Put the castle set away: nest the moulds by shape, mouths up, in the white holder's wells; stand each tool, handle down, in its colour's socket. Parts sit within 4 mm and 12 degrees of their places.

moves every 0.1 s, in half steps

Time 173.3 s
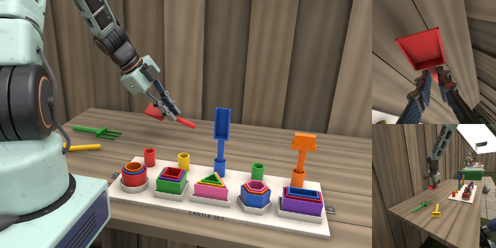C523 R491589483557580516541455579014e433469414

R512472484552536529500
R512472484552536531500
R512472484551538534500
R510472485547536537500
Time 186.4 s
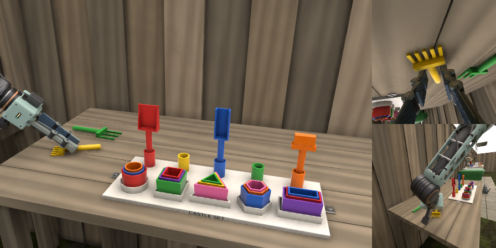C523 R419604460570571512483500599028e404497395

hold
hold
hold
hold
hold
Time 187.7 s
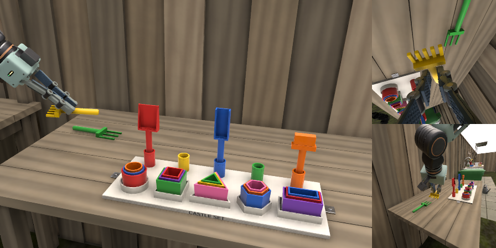C523 R421575459565574518496480598014e409476380

R517432493528518513500
R521434492527520515500
R522434490527520515500
R526436489527520515500
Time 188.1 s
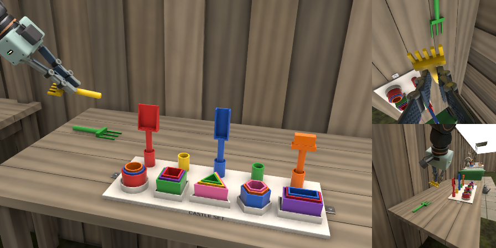C523 R426558457559577526516458589014e414465369

R531438485527520515500
R535440484526520518500
R541444483526520518500
R545448482524522518500
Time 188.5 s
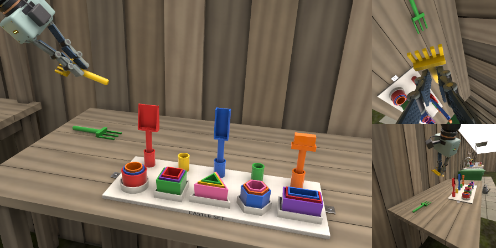C523 R434546454553578533535445576014e417456354

R550452478524522518500
R554458477524520518500
R557468474524520518500
R562474475524520520500
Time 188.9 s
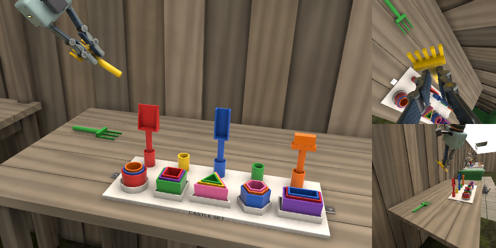C523 R446537449547579539554439558014e419451340

R563480474524520520500
R565484472522520521500
R565488472520522521500
R567490471521522523500
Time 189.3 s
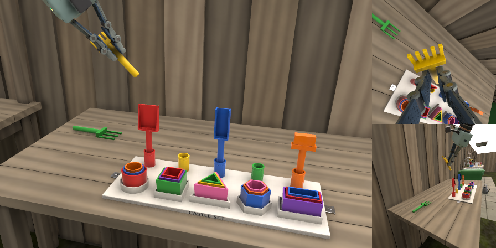C523 R460534443541579546571441538014e419449329

R565494472521520523500
R565496472521520523500
R565502474521520523500
R563508474519520524500
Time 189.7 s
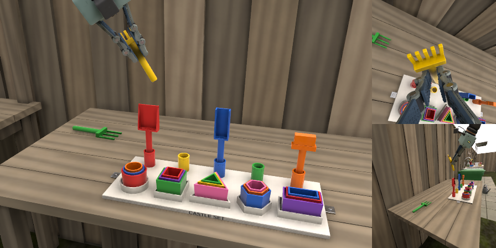C523 R475534437534578553585451517014e419448324

R563516472519520524500
R561522473519520524500
R558532476520520526500
R554540479520520526500
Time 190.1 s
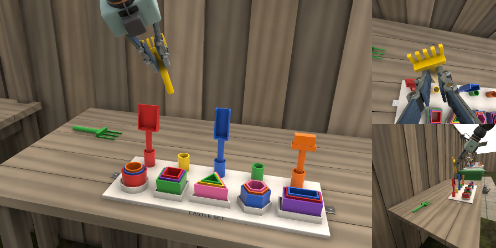C523 R488540431528576559594467498014e422448324

R547550481518520526500
R539554483518518526500
R534566487518518528500
R528576490518518526500
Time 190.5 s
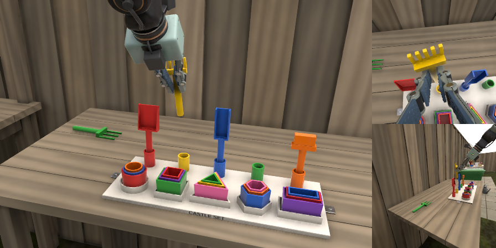C523 R495551428522573564597485483014e430450329

R521584492514516521500
R515586494511512516500e570524527
R508572498505506509500
R504550499501502504500
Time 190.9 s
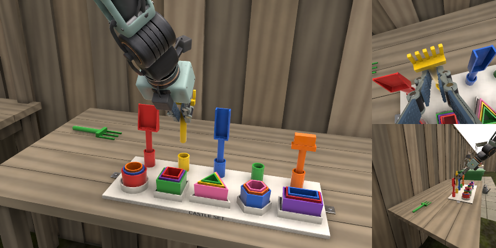C523 R499570426519571568597500474014e444454335

R498524501
hold
R500500500
hold
R500504500
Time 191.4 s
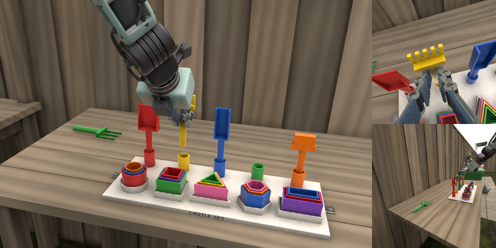C523 R499572426519571568597500474014e446455337

R501518498
R503532495501500498500
R503540497
R501542498
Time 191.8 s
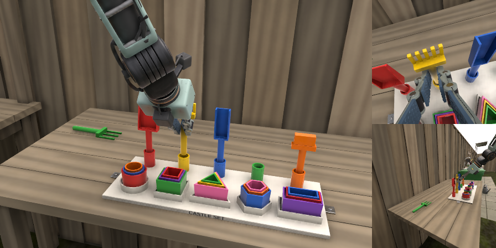C523 R499578426519570568597499474014e449458340

R500542500
R500540500
R500532500
R500522500
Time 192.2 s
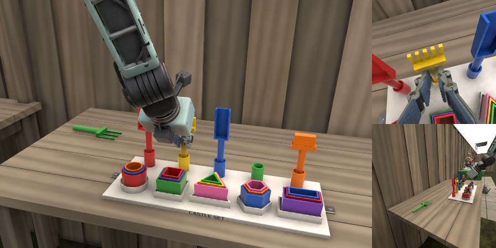C523 R499586426519570568597499474014e453461346

hold
R500504500500500500517
hold
R500500500
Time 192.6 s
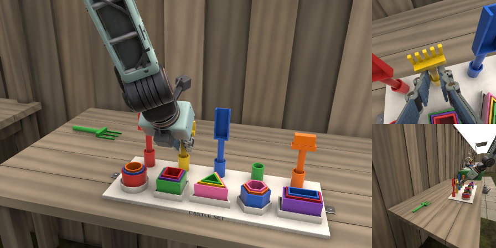C523 R499588425519570568597499474020e454462347

hold
hold
hold
hold
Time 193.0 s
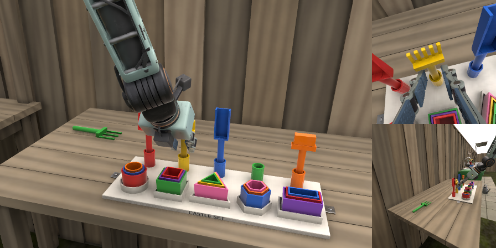C523 R499588425519570568597499474032e454462347

hold
hold
hold
hold
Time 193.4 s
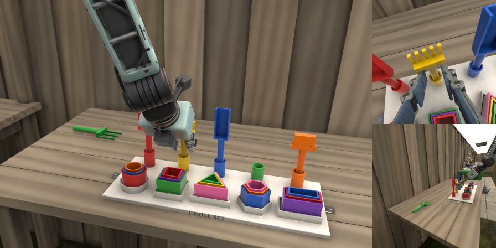C523 R499588425519570568597499474032e454462347

hold
hold
hold
hold
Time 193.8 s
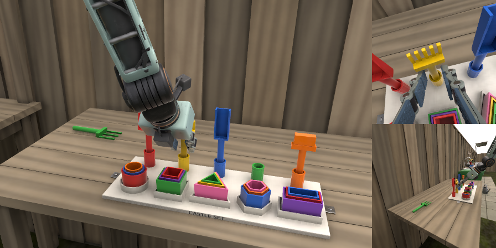C523 R499588425519570568597499474032e454462347

hold
hold
hold
hold
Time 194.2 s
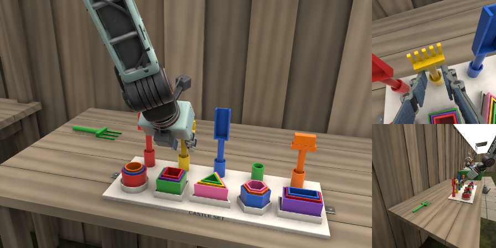C523 R499588425519570568597499474032e454462347

R499498498
R496484485
R491468474
R490446470e465468447
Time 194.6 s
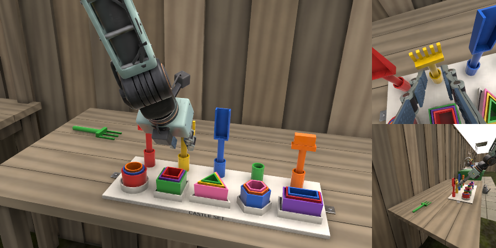C523 R499584422519570568596499474032e451460343

R489428476500500500508e454462438
R489406491e436462439
R484392509
R471390524
